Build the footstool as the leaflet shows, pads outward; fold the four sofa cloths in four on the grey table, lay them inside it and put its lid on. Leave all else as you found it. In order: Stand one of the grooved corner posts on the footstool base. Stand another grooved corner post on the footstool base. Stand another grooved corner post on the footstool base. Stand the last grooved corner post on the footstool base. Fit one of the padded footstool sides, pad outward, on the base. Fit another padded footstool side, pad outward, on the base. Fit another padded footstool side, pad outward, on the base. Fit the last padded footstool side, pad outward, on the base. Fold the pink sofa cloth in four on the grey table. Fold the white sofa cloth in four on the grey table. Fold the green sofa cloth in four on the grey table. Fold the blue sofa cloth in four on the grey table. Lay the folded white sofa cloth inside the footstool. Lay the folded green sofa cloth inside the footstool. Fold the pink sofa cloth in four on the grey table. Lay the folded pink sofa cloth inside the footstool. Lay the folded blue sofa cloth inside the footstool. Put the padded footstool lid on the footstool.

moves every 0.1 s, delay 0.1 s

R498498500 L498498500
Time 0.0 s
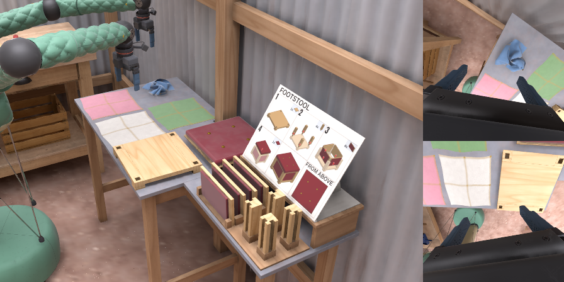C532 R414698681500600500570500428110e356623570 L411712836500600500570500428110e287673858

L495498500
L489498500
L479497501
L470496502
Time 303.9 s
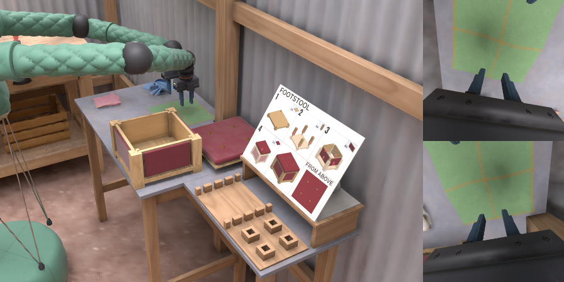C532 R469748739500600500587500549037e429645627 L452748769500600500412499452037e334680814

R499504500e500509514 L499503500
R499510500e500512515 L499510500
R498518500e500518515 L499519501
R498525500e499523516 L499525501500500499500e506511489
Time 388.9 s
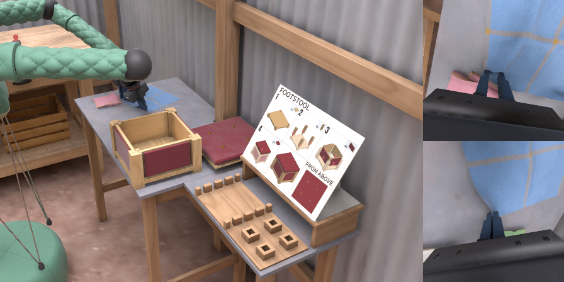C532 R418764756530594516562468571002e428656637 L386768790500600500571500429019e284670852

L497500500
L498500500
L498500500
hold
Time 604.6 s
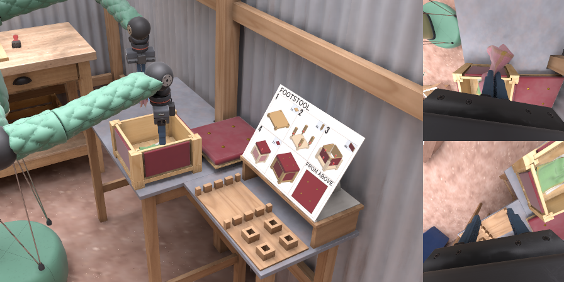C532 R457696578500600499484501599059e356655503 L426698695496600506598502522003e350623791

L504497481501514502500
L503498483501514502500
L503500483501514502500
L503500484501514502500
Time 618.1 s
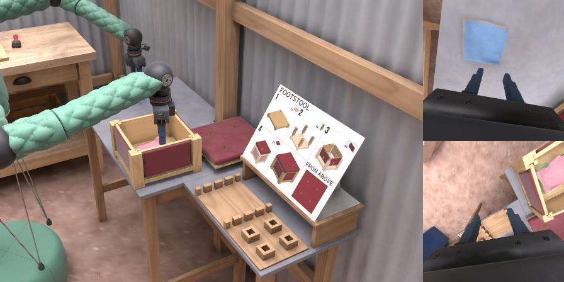C532 R457696578500600499484501599059e356656503 L405743789502600497566496425044e296652848

L489523537500498500500
L491519532500498500500
L492516528
L494511520500499499500
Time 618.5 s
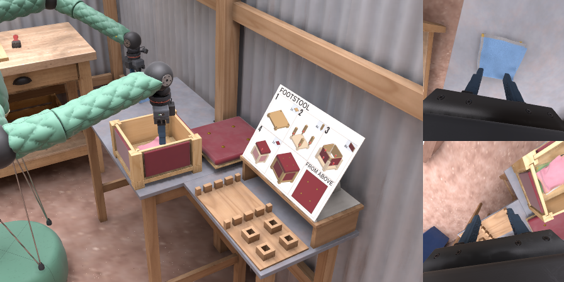C532 R457696578500600499484501599059e356656503 L402752802502600496567496426044e289657852

L496507514
L497503507
hold
hold
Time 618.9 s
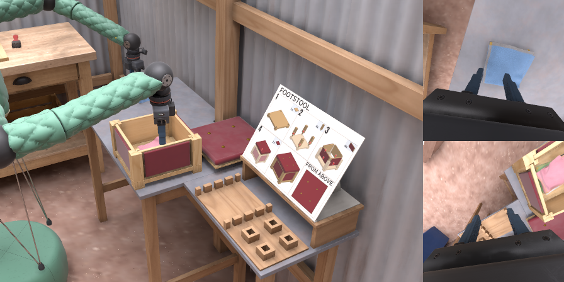C532 R457696578500600499484501599059e356656503 L401754806503600496568495427044e287658853

hold
hold
hold
L499499499
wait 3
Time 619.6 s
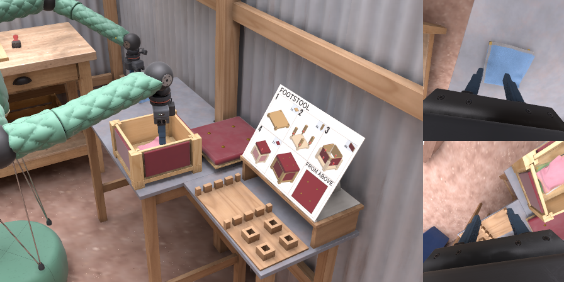C532 R457696578500600499484501599059e356656503 L401754806503600497568495427044e287658853

L499502501
L498507502
L497513502
L497517503501501500500
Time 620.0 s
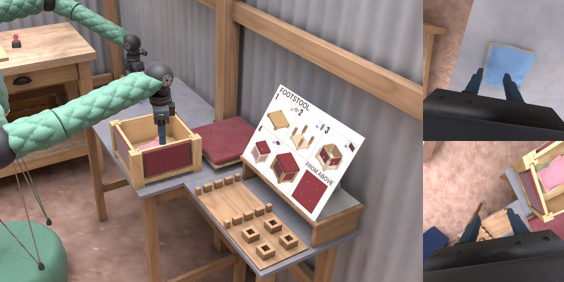C532 R457696578500600499484501599059e356656503 L401758806503600496568495427044e287660852

L498518504e509508495
L498517504500501500500
L498513502
L497509501
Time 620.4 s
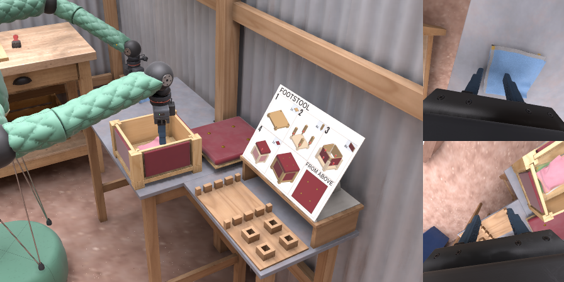C532 R457696578500600499484501599059e356655503 L400765808503600497567496426044e288663852

L498503501
hold
hold
L499499500
L499502500
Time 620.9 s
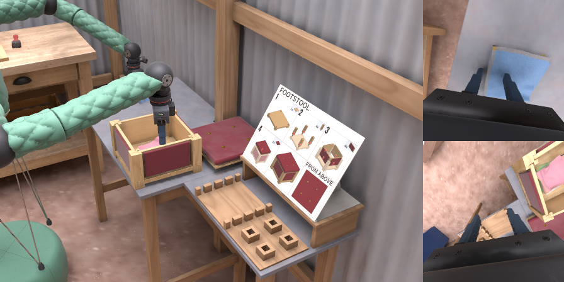C532 R457696578500600499484501599059e356655503 L400766808503600497567496426044e288664852

L499504500
L499505500
L499506500
L499507500
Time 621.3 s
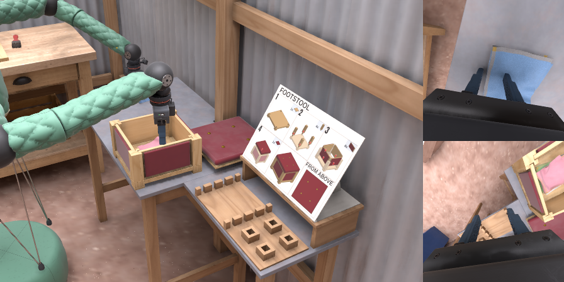C532 R457696578500600499484501599059e356655503 L400768808503600497567496426044e289665851

L499508500
hold
L499509500
hold
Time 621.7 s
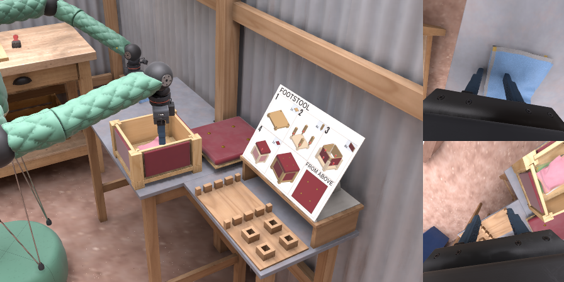C532 R457696578500600499484500599059e356655503 L400768808502600497567496426044e289665851

L499509500500500500496
hold
L499508500500500499494
hold
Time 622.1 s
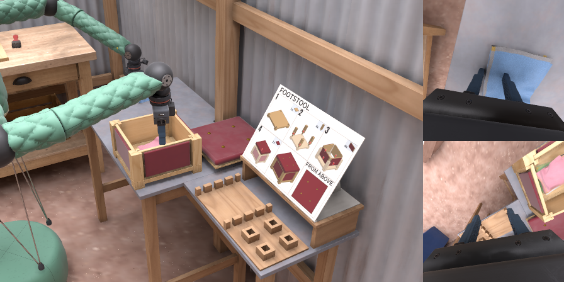C532 R457696578500600499484500599059e357655503 L401768808503600497567496426037e289665851

L498508501500500500493
hold
L497508501500500500495
hold
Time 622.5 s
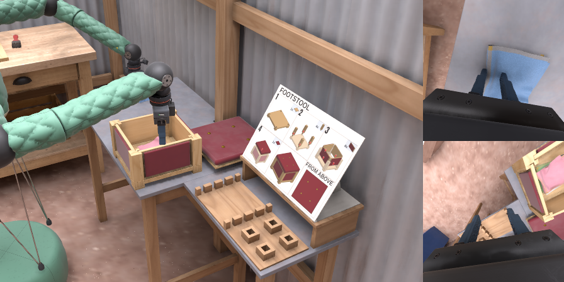C532 R457696578500600499484501599059e356655503 L401768807504600496567495426025e289665851

L497509501501500501495
hold
L496509501501500501495
hold
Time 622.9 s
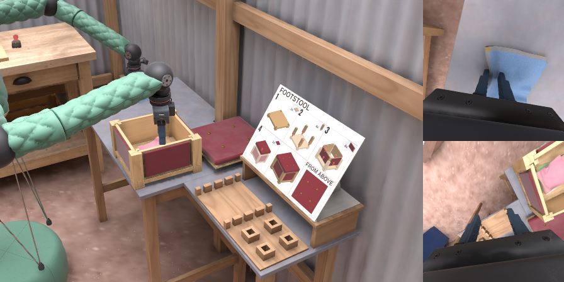C532 R457696578500600499484500599059e356655503 L401768807504600497567495426016e289665851

L496508501501500501494
L496509501
L496509501500500501497
hold
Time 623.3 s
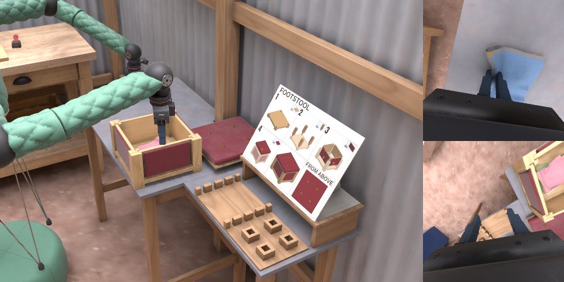C532 R457696578500600499484501599059e356655503 L401768807504600496567495426008e289665851

hold
L496509501501500501500
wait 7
L496510501
hold
L496509501
hold
hold
hold
hold
hold
hold
L496510501
hold
L496509501
hold
hold
hold
hold
hold
L496510501
hold
L496509501
hold
hold
hold
hold
hold
L496510501
hold
L496509501
hold
hold
hold
hold
L496510501
hold
L496509501
hold
hold
hold
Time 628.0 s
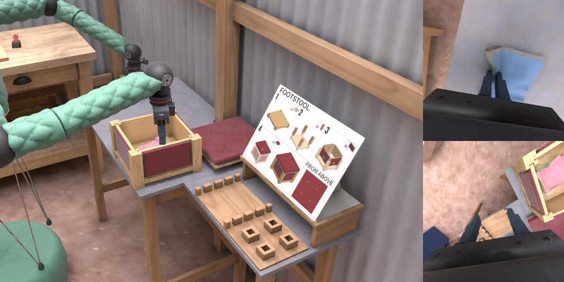C532 R457696578500600499484501599059e356655503 L401768807504600497567495426008e289665851

hold
hold
L496510501
hold
L496509501
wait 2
L497500501
L496501501
L497502501
L497502500500500500495
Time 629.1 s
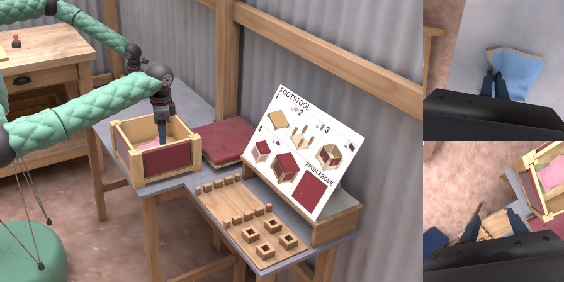C532 R457696578499600499484501599059e356655503 L401768808503600497567496426007e289665851

L497502500
hold
hold
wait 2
L498499500
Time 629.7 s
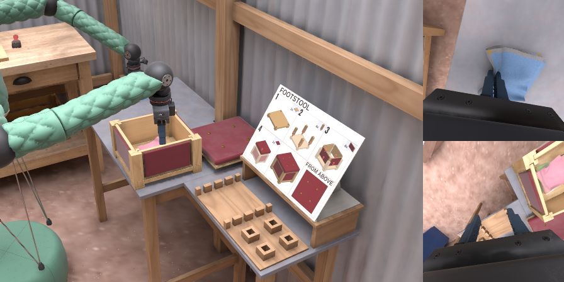C532 R457696578500600499484501599059e356655503 L400768808503600497567495426004e288665851

L498495499
L499489499
L499482499499500499500
L499477498498500498500
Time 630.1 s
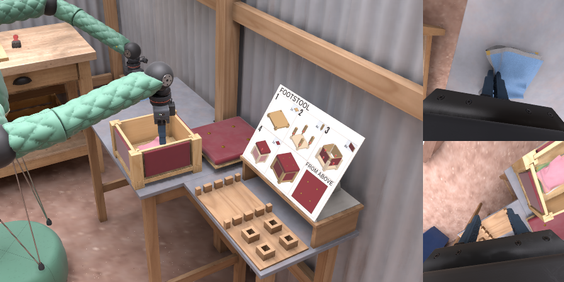C532 R457696578499600499484501599059e356655503 L400764807503600496567495426004e287663852

L499474497498500498500
L500474495498500499500
L500475493497501498500
L501475491497501498500
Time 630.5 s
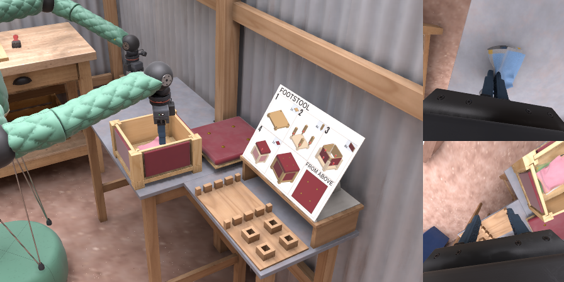C532 R457696578500600499484501599059e356655503 L401754805506600493566491425004e285660853

L501475491497501498500e504491499
L501474490497502498500
L501475490497502498500
L501475491498501498500
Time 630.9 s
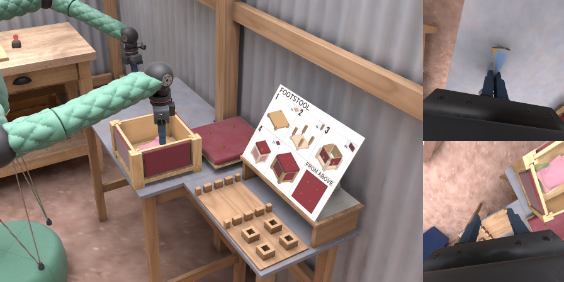C532 R457696578500600499484501599059e356655503 L402743801509599489564486424004e283656854

L501475491498501497500
L500477491497501498500
L500481492497501498500
L500486495
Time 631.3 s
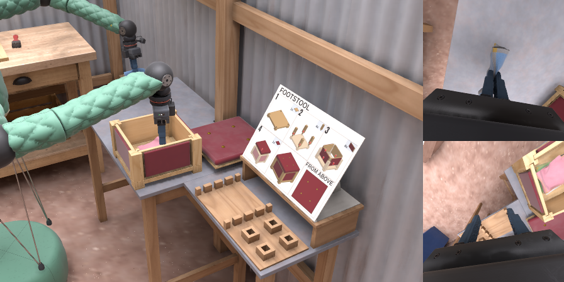C532 R457696578500600499484501599059e356655503 L403734797512598485562481424004e282653855

L499490497499501499500
hold
hold
L499499500
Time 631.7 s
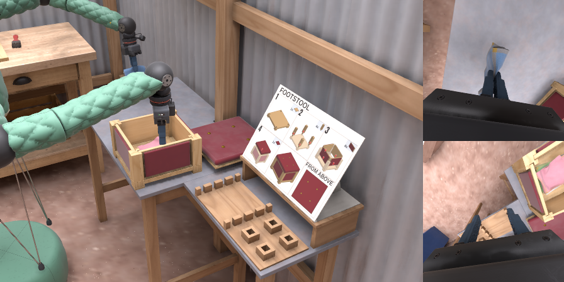C532 R457696578500600499484501599059e356655503 L403732796512598484562480424004e282653855

hold
hold
hold
hold
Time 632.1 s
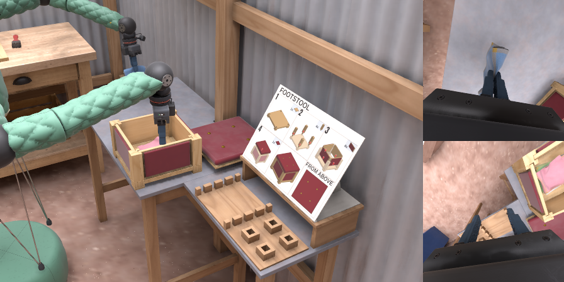C532 R457696578500600499484501599059e356655503 L403732796512598484562480424004e282653855

hold
hold
hold
hold
